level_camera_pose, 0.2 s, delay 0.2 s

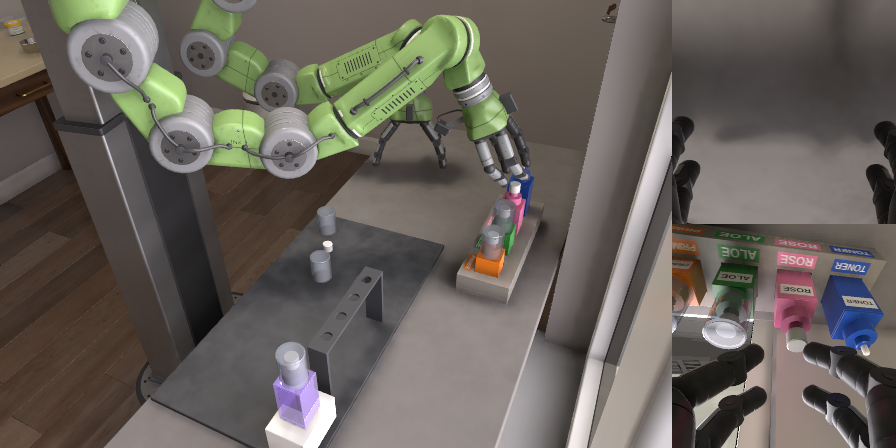R 276 530 849, 47 87 -16, 33 -1 94, 28, tips 18 -22 146, 18 22 146, -18 22 147, -18 -22 147. L 125 652 1114, -3 98 -17, 98 0 -18, 126, tips 18 74 147, 18 -74 147, -18 -74 147, -18 74 147. Base. Camera 1453, -4 59 80, 100 6 0
R569633462547587484533499594028t500500500i500500500m500500500r500500500 L531663529497598483598500482126t500500500i500500500m500500500r500500500 B500500500

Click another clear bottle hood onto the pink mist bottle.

R545635457542589483538500593032t500497500i500502500m500502500r500498500 L531663529497599483598500482126
